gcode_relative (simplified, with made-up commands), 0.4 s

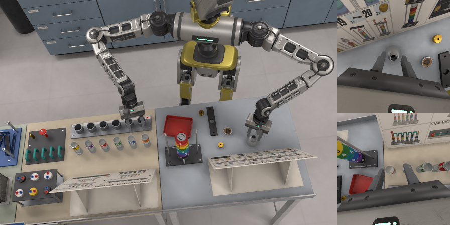R 472 -263 169, 52 24 -82, 42 -91 0, 52. L 367 283 63, 25 -6 -97, -23 -97 1, 42. Base. Camera 1116 150 1625, -45 -17 -88, -21 97 -8

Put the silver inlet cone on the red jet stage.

T2 G91 G1 X0.1 Y-0.2 Z-7.3 A0.2 B-0.1 C-0.2 S41.9
